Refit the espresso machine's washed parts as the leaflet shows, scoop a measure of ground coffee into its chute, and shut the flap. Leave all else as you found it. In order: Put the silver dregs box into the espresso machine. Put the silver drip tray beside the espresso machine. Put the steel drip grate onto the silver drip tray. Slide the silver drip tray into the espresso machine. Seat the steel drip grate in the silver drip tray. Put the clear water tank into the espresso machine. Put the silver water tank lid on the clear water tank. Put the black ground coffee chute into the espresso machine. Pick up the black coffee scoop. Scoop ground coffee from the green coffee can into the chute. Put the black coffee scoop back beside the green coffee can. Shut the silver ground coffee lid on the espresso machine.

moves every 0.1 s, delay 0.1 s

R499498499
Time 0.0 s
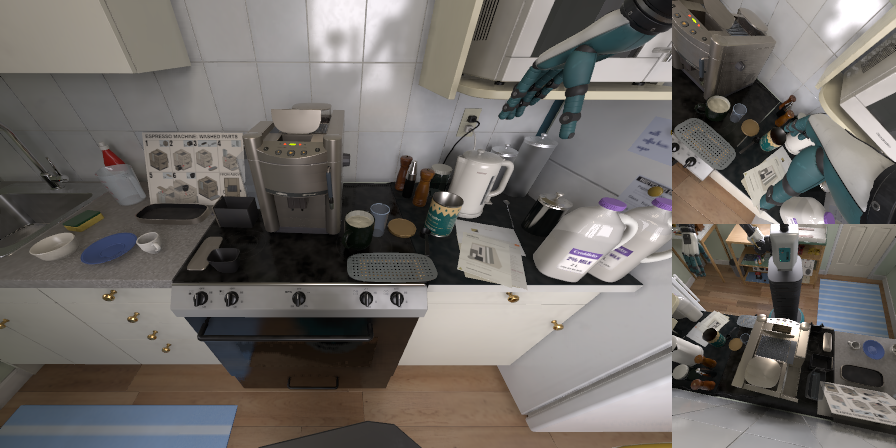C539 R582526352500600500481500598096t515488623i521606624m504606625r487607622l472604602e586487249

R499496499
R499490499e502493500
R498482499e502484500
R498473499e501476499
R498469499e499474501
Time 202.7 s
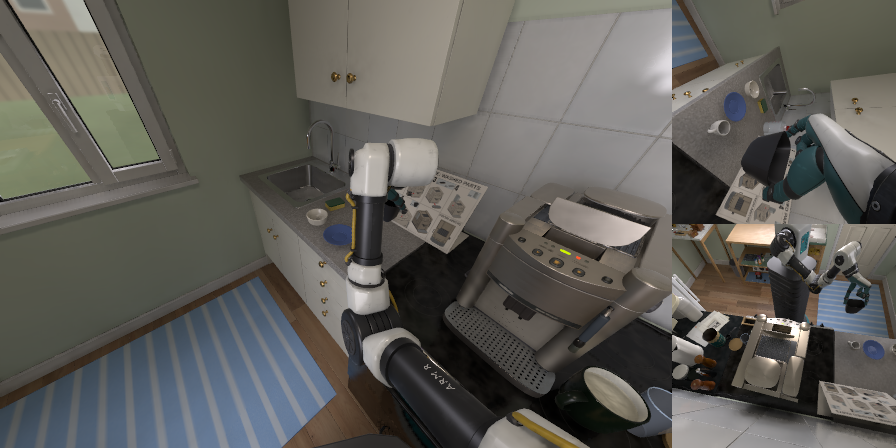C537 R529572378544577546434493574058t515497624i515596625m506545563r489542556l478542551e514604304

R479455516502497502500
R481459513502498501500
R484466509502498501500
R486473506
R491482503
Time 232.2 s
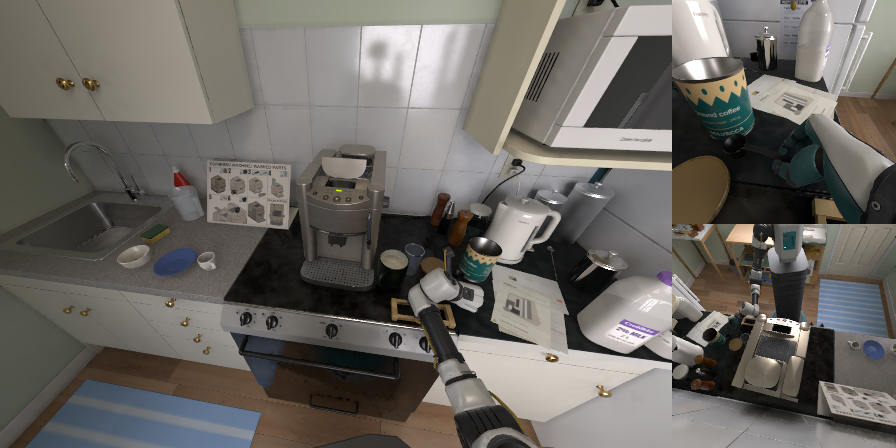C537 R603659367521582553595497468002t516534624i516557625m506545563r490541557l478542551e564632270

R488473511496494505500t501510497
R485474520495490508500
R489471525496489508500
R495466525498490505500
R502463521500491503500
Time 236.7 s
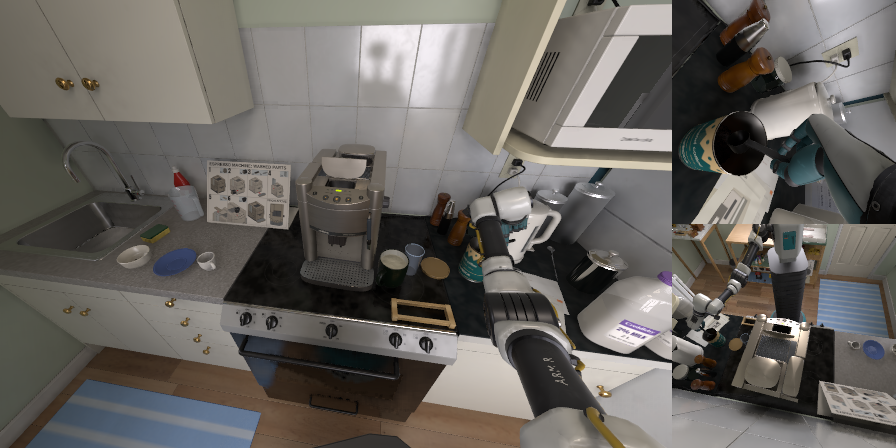C537 R637622390538591483543499590003t520534625i516557626m506545563r490543556l478542551e578595305

R499503507495482493500t500511497
R499505506495482492500t500511496
R497506506496482491500
R494512504497483489500
R492516503499484489500t499510497
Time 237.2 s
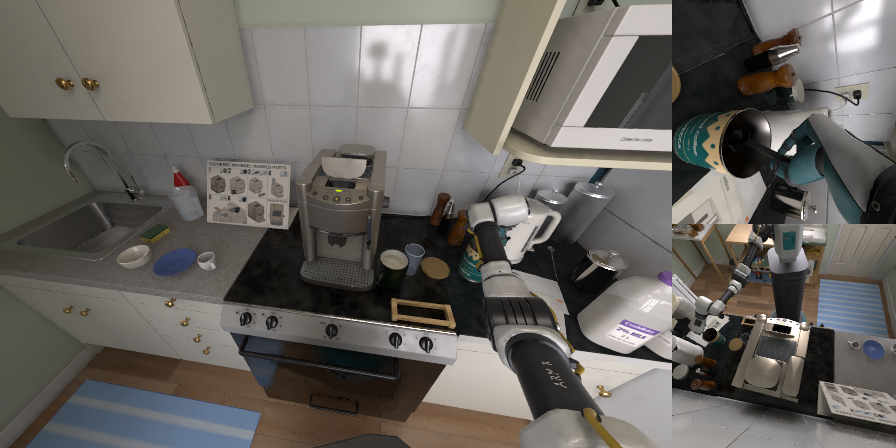C537 R637626395555583491513503599002t520534624i516557625m506545563r490543556l478542551e578597303

R492521502499486489500
R494521501499488490500
R496521500500493493500
R497521499500497497500
R496518499500499501500
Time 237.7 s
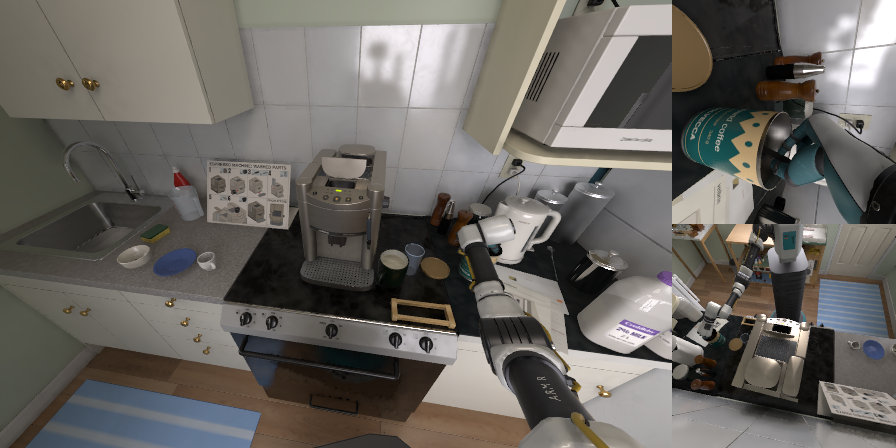C537 R635636397568573501494504600003t519534624i516557625m506545563r490543556l478542551e577605298

R494515499500500505500
R492508498501501510500
R490502498500502514500
R492499498500502511500
hold
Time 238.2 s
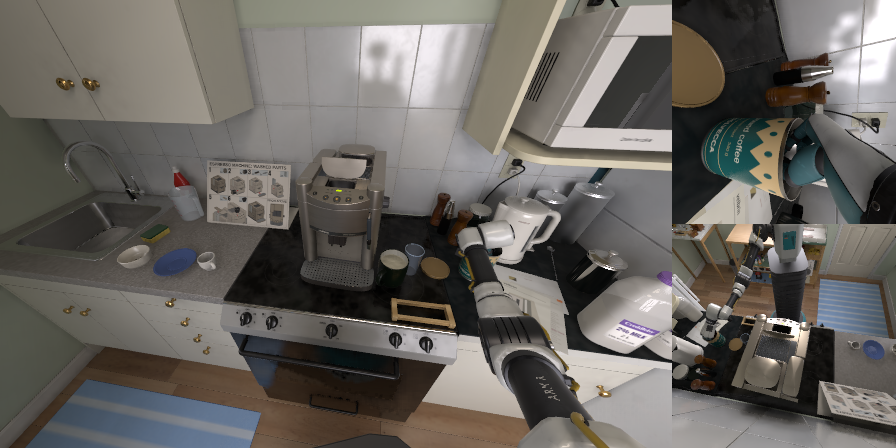C537 R632642397557582500495503600003t518534624i516557625m506545563r490543556l478542551e577605299

Rt501511497i502489496
Rt501514496i502486495
Rt502516495i503484494
Rt502518494i503482493
Rt502520493i504480492
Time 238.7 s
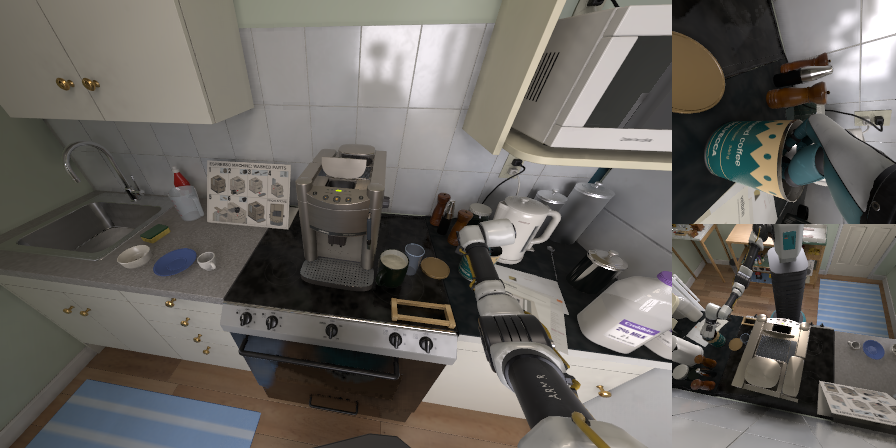C537 R631642397555583500495503600002t518534624i516557625m506545563r490543556l478542551e577605299

Rt502522491i504478490
hold
R498498498i497477488
Rt503515495i499483493
Rt503510497i500489496
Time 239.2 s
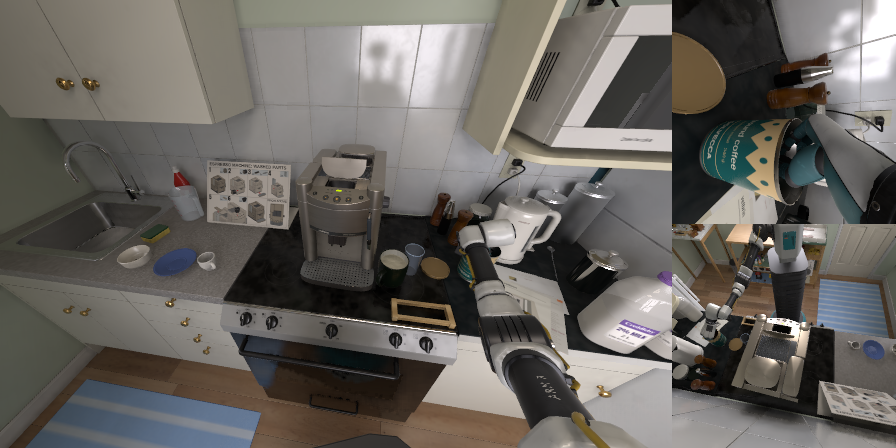C537 R631642397555583500495503600002t517534624i517556625m506545563r490543556l478542551e577605299

Ri501491497
hold
hold
R499497499500502508500
R500494498501505514500
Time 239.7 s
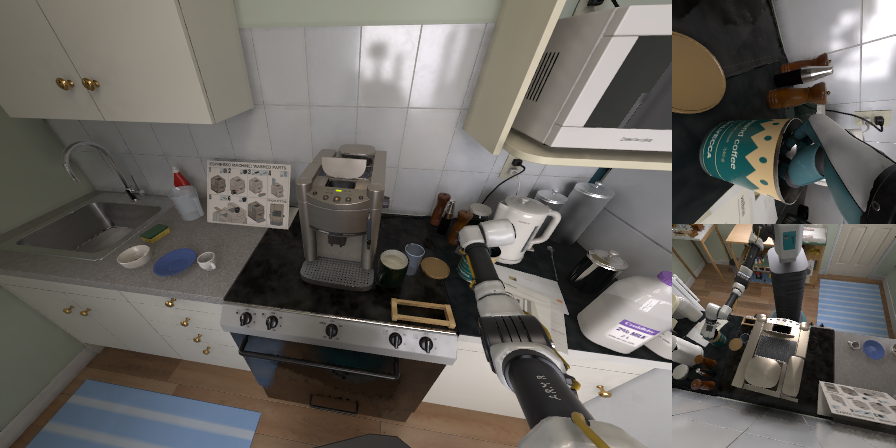C537 R631642397555584500495503600003t517534624i516557625m506545563r490543556l478542551e577605299

R502485498501507514500
R503480497501507509500
R503477497501512506500t503511497i502489496
R502480496501517505500t502510497i502490496
R502483495501520504500
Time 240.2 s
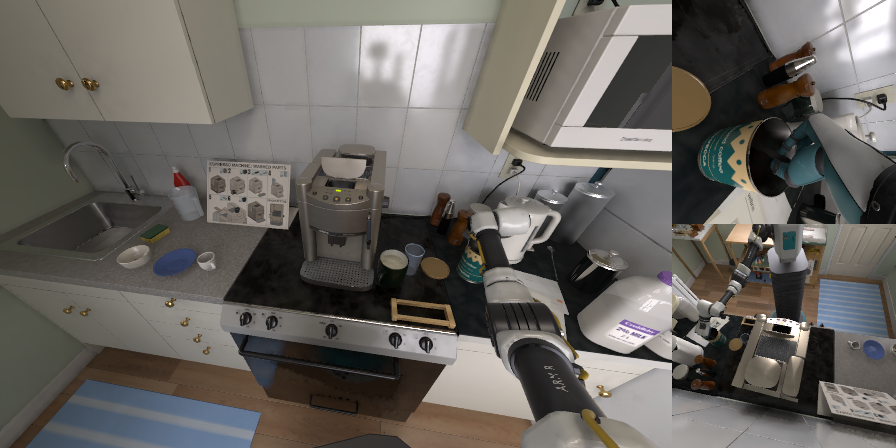C537 R632636396538592494511502599003t519534624i516557625m506545563r490543556l478542551e579599302

R502485494502520504500t500510497
R502488493503519505500
R503490492503519506500
R503491491504519506500
R502491491504519506500
